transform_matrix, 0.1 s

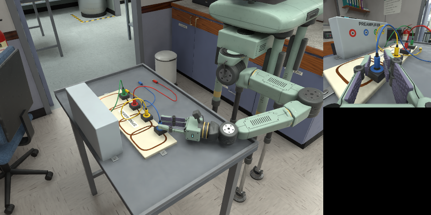R 678 14 899, 54 -84 0, -84 -54 0, 28. Base. Camera 1191 581 1531, -54 -61 -59, -74 67 -2
matrix: 0.001 -0.842 0.539 0.678 -0.002 -0.539 -0.842 0.014 1.000 -0.001 -0.002 0.899; gripper: 0.028
base: 0.000 0.000 0.000

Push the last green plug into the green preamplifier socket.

matrix: 0.001 -0.845 0.535 0.676 -0.002 -0.535 -0.845 0.018 1.000 0.000 -0.002 0.902
